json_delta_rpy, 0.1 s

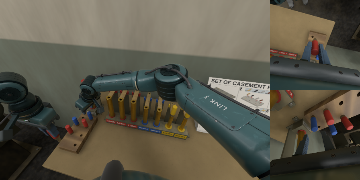R 539 170 123, 26 33 -91, -79 61 0, 38. L 372 249 200, 0 -1 -100, 38 92 -1, 20. Base. Camera 113 -14 575, 76 -12 -64, -16 -99 0

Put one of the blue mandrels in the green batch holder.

{"right": {"position": {"x": 0.2, "y": 0.0, "z": -11.1}}, "left": {"grip": 0.00}}
